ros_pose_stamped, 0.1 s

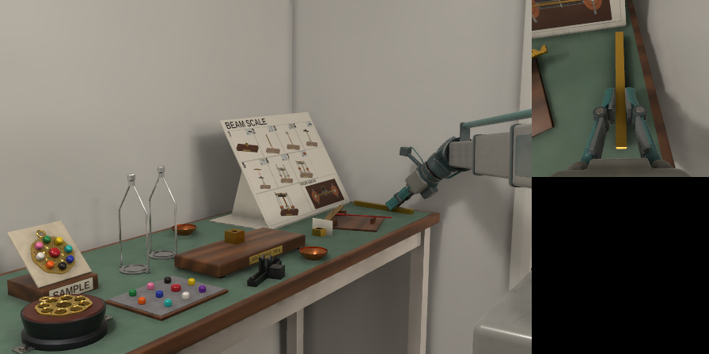R 724 -868 23, 74 -8 -66, -11 -99 0, 13. Base. Camera -23 765 385, 58 -80 -16, -81 -59 0
pose: {position: {x: 0.7242, y: -0.8684, z: 0.0234}, orientation: {x: 0.911, y: -0.049, z: 0.409, w: 0.023}}
gripper: {position: 0.0134}
base: {forward: 0.0000, left: 0.0000, turn_left: 0.000}

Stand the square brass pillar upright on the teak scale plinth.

pose: {position: {x: 0.7244, y: -0.8670, z: 0.0344}, orientation: {x: 0.912, y: -0.050, z: 0.407, w: 0.024}}
gripper: {position: 0.0000}
base: {forward: -0.0001, left: 0.0000, turn_left: 0.000}
